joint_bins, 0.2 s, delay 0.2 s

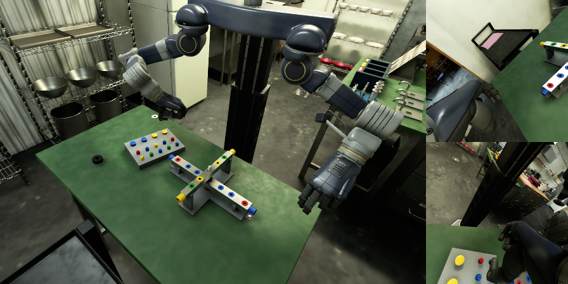R joints 72 65 -91 118 105 -99 -85, 253 -188 978, -1 0 -100, -72 69 1, 25, tips 16 19 106, 16 75 108, 6 44 74, -10 40 66, -22 39 60. L joints 87 68 -68 103 80 -79 -11, 442 377 1059, 0 -1 -100, -94 35 -1, 37, tips 15 -21 125, 23 -72 125, 6 -73 125, -10 -40 66, -21 -39 59. Torso joints 629. Base. Camera 881 301 1527, -69 -33 -64, -48 88 6

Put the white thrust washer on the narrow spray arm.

146 149 103 129 123 130 76 68 128 128 128 128 128 128 128 128 128 128 128 128 128 128 128 128 128 128 128 128 128 128 98 128 128 128 128 128 128 128 128 128 128 128 128 128 128 128 129 128 128 128
